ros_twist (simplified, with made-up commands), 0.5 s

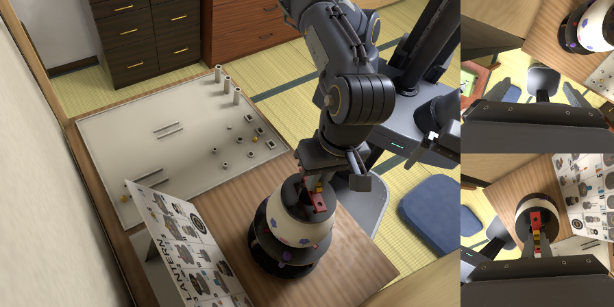R 574 -80 324, 0 0 -100, 72 -69 0, 11. L 430 118 339, 0 0 -100, 0 -100 0, 110. Base. Camera 954 -69 861, -51 -28 -81, -55 83 7

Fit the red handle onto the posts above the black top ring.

right_twist: {linear: {x: 0.000, y: 0.000, z: -0.028}, angular: {x: 0.01, y: -0.01, z: -0.02}}
right_gripper: {position: 0.000}
left_twist: {linear: {x: 0.000, y: 0.000, z: 0.000}, angular: {x: 0.00, y: 0.00, z: 0.00}}
left_gripper: {position: 0.110}
cmd_vel: {linear: {x: 0.000, y: 0.000}, angular: {z: 0.000}}
